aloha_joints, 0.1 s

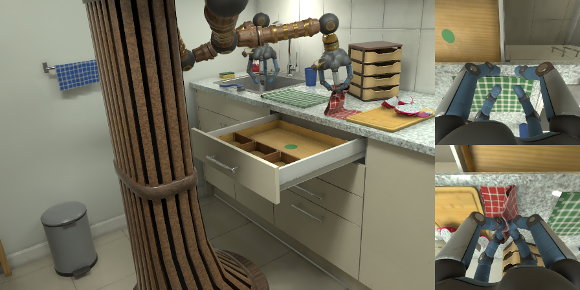R joints -65 69 88 101 -62 -84 -79, 728 -78 1022, 24 0 -97, 69 71 17, 8, tips 0 -16 174, 10 0 171, 2 12 172, -11 -2 172. L joints 57 51 -73 109 55 -115 -7, 638 315 1028, 0 0 -100, -71 71 0, 50, tips 0 35 179, 35 0 179, 0 -35 179, -34 0 179. Torso joints 454. Base. Camera -528 -1169 1413, 47 81 -35, 84 -53 -8
[0.999, 0.899, -1.269, 1.897, 0.966, -2.000, -0.131, 0.25, 0.000, 0.035, 0.179, 0.035, 0.000, 0.179, 0.000, -0.035, 0.179, -0.034, 0.000, 0.179, -1.135, 1.205, 1.537, 1.761, -1.076, -1.470, -1.386, 0.04, 0.000, -0.016, 0.174, 0.010, 0.000, 0.171, 0.002, 0.012, 0.172, -0.011, -0.002, 0.172, 0.454, 0.000, 0.000, 0.000]

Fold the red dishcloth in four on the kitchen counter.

[0.999, 0.899, -1.269, 1.897, 0.966, -2.000, -0.131, 0.25, 0.000, 0.035, 0.179, 0.035, 0.000, 0.179, 0.000, -0.035, 0.179, -0.034, 0.000, 0.179, -1.152, 1.212, 1.526, 1.809, -1.056, -1.468, -1.391, 0.00, 0.000, 0.003, 0.160, -0.014, 0.000, 0.152, 0.000, -0.015, 0.152, 0.015, 0.000, 0.152, 0.454, 0.000, 0.000, 0.000]
